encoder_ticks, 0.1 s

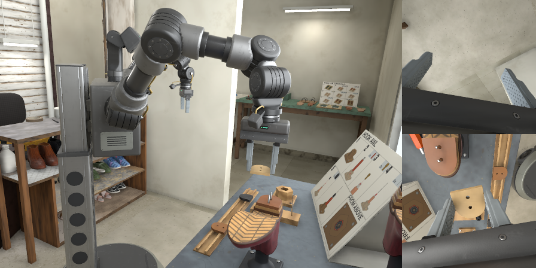R joints -13 134 -12 82 -67 46 35, 378 -670 1026, 1 1 -100, -85 53 0, 46. L joints -32 135 40 116 -71 32 148, 445 385 988, 0 0 -100, 0 100 0, 110. Torso joints 602. Base. Camera 24 -1283 1281, 29 92 -25, 96 -29 4
1899,3567,1911,2981,1290,2574,2441,46,1682,3581,2499,3365,1244,2409,3737,110,602,0,0,2048

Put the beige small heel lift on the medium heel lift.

1836,3553,1868,2838,1284,2624,2441,35,1682,3581,2499,3365,1244,2409,3737,110,602,0,0,2048
